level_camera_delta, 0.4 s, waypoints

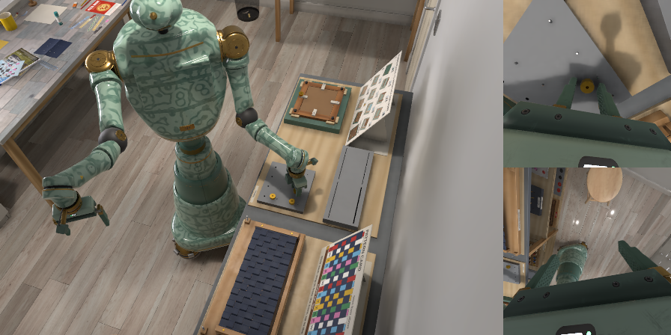R -576 1108 660, 1 100 1, -97 1 -24, 110. L 103 1460 1018, 1 100 0, 31 0 -95, 39. Base. Camera 1510, -5 79 62, 100 6 0

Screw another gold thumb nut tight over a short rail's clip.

R500500501499500501500 L499505501499500501500 B500500500
